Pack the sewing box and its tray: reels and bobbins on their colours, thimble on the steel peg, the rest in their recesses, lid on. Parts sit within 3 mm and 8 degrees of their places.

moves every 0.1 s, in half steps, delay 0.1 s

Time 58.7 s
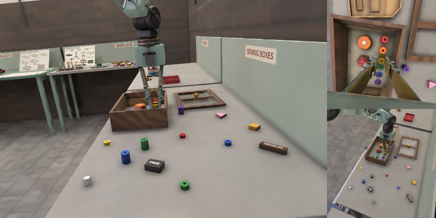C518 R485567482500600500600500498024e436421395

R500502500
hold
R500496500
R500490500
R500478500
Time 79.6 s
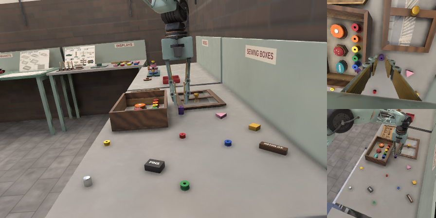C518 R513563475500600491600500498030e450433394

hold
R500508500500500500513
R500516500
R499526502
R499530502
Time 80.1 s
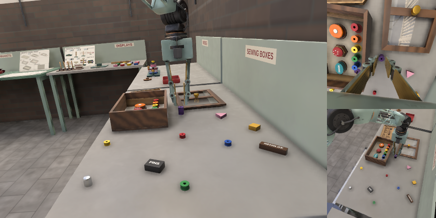C518 R513565475500600491600500498035e450433395

R500524500
R501514498
hold
hold
hold
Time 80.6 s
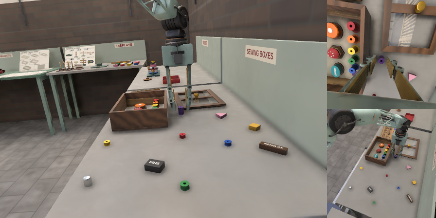C518 R513569475500600491600500498043e451435396

R500500500500500500472
hold
hold
hold
hold
hold
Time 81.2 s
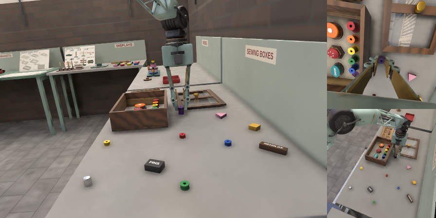C518 R513569475500600491600500498024e451435396

hold
R500496500
R500492500
R500480500
R498466499
R493442495
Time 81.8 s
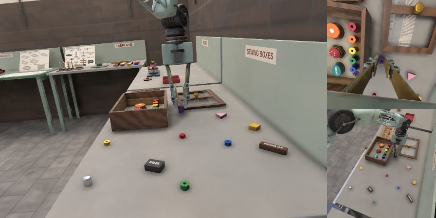C518 R513567475500600491600500498024e451434395

R486424491
R474412479
R457414467
R441430452
R429450444
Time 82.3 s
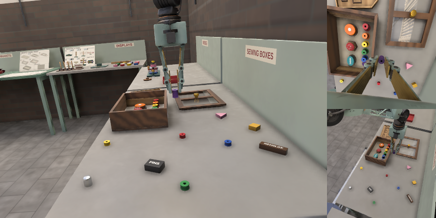C518 R506547470501600492600499498024e445420388

R421478436
R419500436
R433536445
R449562460
R469576475
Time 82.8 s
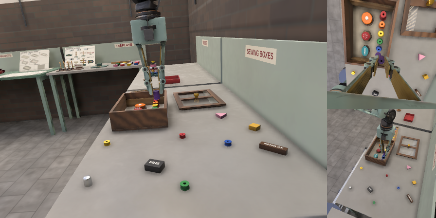C518 R488547455501600492600499498024e433402377

R483568487
R495548496
R498530499
R500516500
R500510500
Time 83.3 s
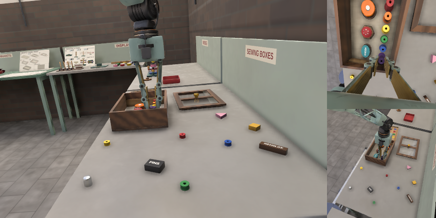C518 R485560453500600491600500498024e434406380

hold
hold
hold
R500502500
R500506500
R500508500
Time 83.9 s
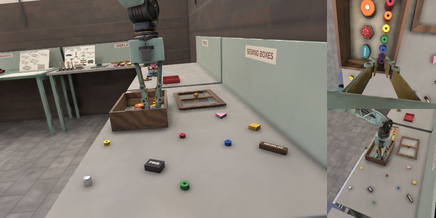C518 R485561453500600491600500498024e434406381

R498510499
R498510499
R500510500
R500510500
R500510500
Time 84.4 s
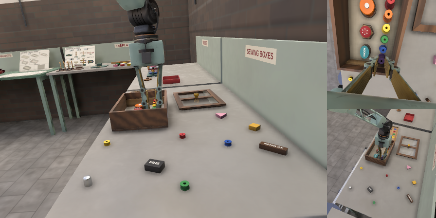C518 R485564452500600491600500498024e435407381

R500510500
R500510500
R500512500
R500510500
R500508500
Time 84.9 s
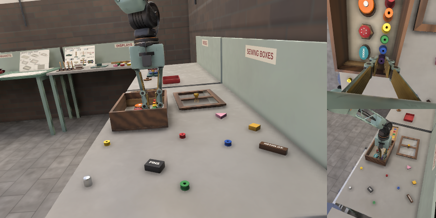C518 R485567453500600491600500498024e435409383

hold
hold
R500502500500500500510
R500502500500500500506
hold
hold
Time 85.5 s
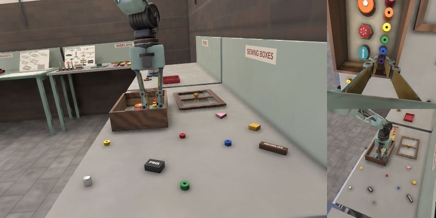C518 R485567453500600491600500498033e435409383

R501498498
R500496500
R500488500
R500480500
R500466500
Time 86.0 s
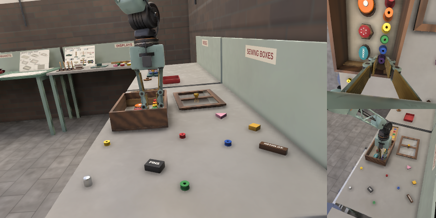C518 R485566453500600491600500498030e435408382

R500450500
R500440500
R500438500
R501452503
R500466500
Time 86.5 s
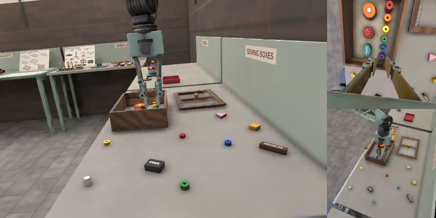C518 R485553452500600491600500498030e432402377

R500484500
hold
hold
hold
B504500500
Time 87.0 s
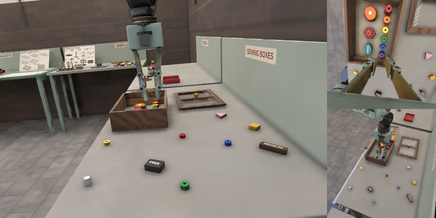C518 R485549452500600491600500498030e431401376

B515500500
B531500500
B545500500
B552500501
B549501501
